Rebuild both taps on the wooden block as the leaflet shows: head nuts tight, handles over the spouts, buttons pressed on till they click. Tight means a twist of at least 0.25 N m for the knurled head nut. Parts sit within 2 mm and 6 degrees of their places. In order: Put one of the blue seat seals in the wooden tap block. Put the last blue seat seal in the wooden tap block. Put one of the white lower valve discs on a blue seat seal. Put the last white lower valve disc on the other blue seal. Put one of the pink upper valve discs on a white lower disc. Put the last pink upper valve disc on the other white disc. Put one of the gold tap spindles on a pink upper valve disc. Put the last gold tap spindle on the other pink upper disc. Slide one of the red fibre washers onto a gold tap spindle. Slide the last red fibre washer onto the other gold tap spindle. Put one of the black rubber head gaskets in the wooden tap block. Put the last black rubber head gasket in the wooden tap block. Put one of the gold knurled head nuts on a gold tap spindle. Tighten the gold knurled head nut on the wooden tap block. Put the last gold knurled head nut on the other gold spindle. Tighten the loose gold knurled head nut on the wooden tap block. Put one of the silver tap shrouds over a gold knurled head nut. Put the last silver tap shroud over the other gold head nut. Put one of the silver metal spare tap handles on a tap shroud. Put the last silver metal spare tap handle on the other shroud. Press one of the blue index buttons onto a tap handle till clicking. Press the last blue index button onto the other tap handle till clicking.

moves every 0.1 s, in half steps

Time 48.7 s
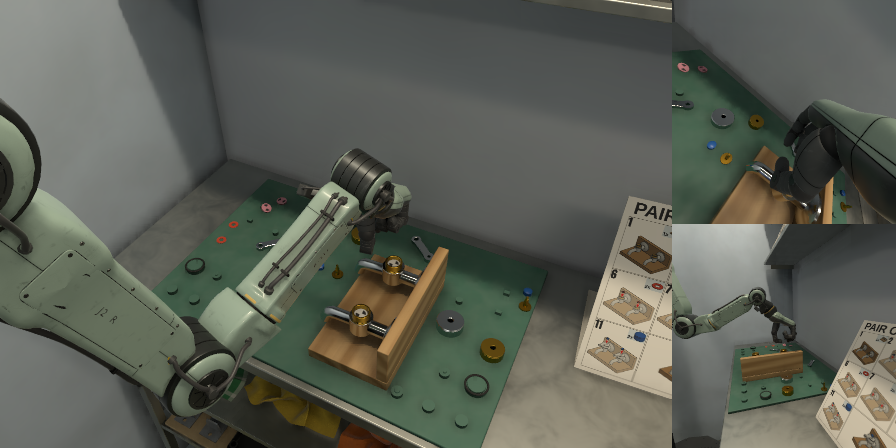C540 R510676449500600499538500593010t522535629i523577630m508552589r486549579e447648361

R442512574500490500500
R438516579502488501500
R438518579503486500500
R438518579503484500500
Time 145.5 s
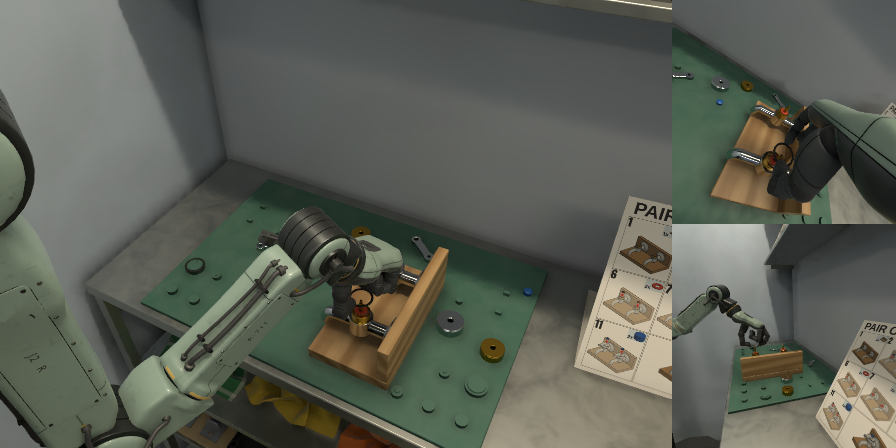C540 R504673409500600500563500577020t523529629i523582631m508555575r487552567e425653339

R500504500
R500508500
R499512502
R500516500
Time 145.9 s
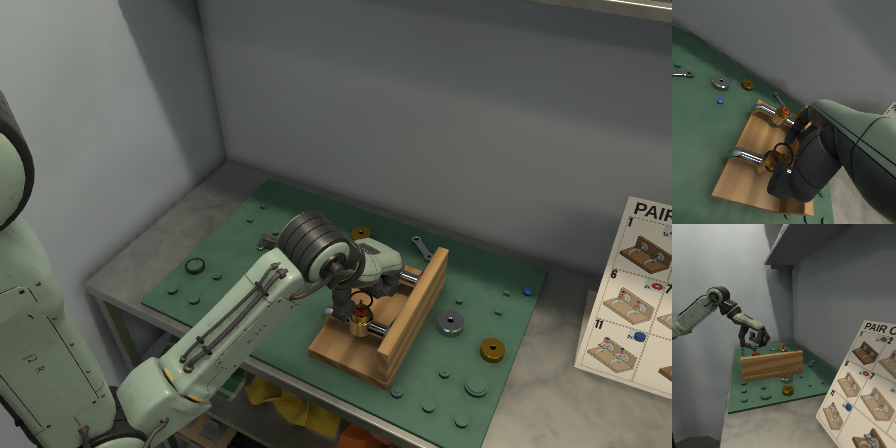C540 R504675409500600500563500577020t523529629i523582631m508555575r487552567e424653339

R500520500t499504498
R500522500
R498524499
R498522499
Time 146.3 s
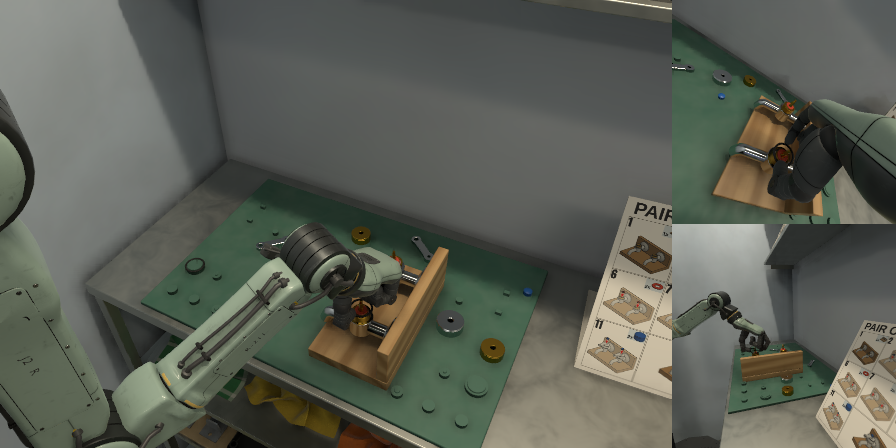C540 R504680409499600500563500577020t523529629i523582631m508555575r487552567e423653338

R500518500
R500514500
R500510500
R500506500t499503499i501496499
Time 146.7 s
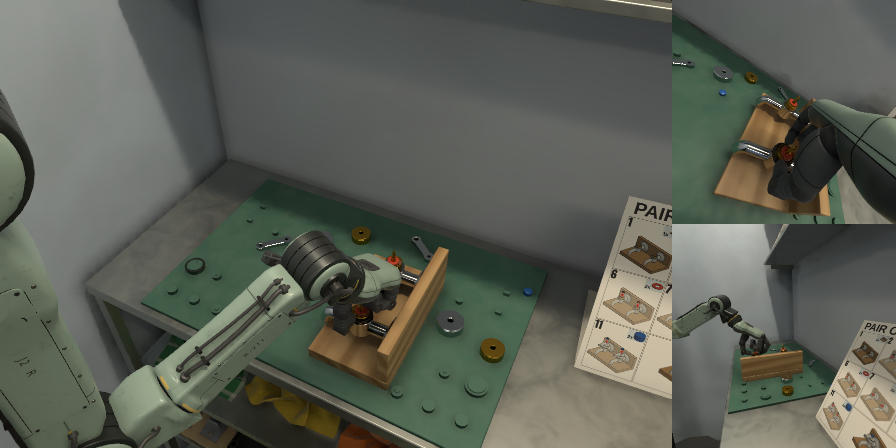C540 R504683409500600500563500577020t523529629i523582631m508555575r487552567e421653337

R500504500t499501500i500499500
Rt500499500i500501500
hold
R500500500t501498500i500501500
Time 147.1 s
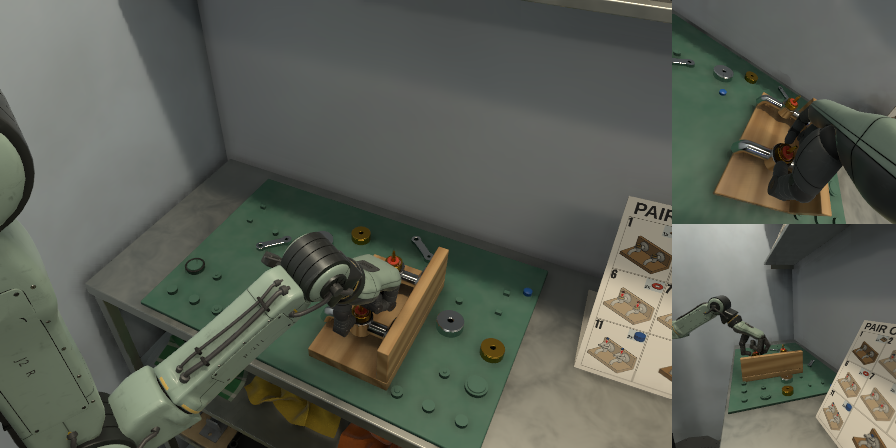C540 R504683409500600500563500577021t522528629i523583631m508555575r487552567e421653337

Rt500497500i499504500m500499506r500498505
Rm500499507r500499506
R500494500m500500507r500499506
R500490500m500500507r500499506
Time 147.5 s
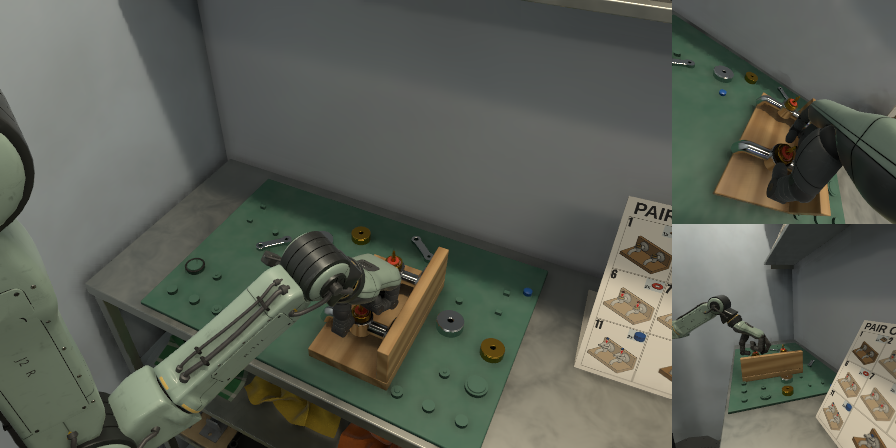C540 R504683409500600500563500577025t522526629i522586631m508554583r487551574e421653337

R500484500m500499506r500498505
R500484500m500499505r500498504
R500490500
Rr500500502
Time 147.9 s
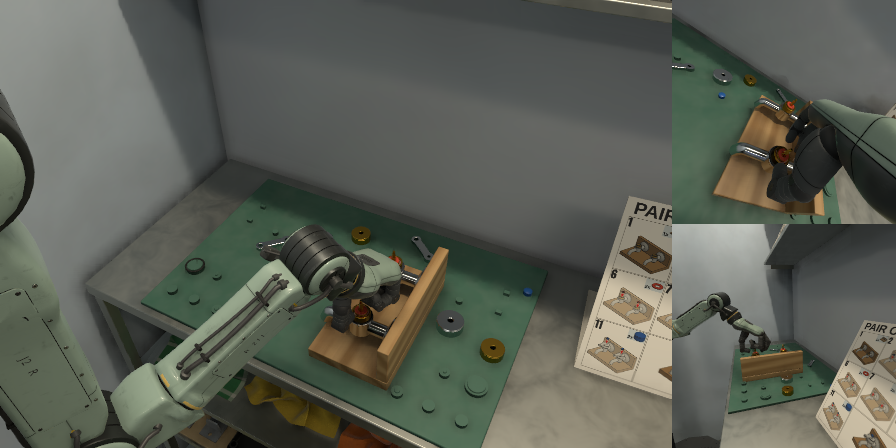C540 R504680408500600500563500577025t522525629i522587631m508553589r487548579e422653337

Rr500500501
hold
R499498502
R497488503
R490480505t500501499
R474480515
